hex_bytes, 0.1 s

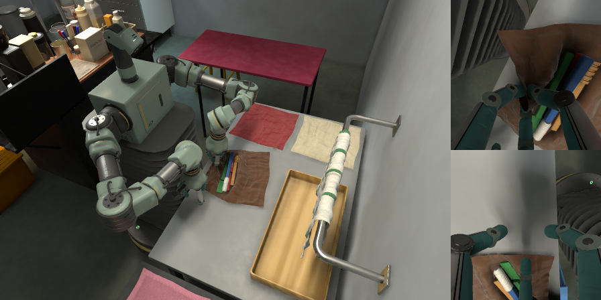R -151 935 641, 0 100 0, -43 -1 90, 59, tips 0 -38 147, 33 19 147, -33 19 147. L -82 936 817, -12 99 3, 80 8 59, 2, tips 0 8 147, 6 -4 147, -9 -5 147. Base. Camera 1769, -3 73 68, 100 4 0

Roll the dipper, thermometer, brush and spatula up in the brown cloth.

80080080080080080094F8008008008008008008008008007DB8237E481F825803FF9800800800800800800800800800800800800
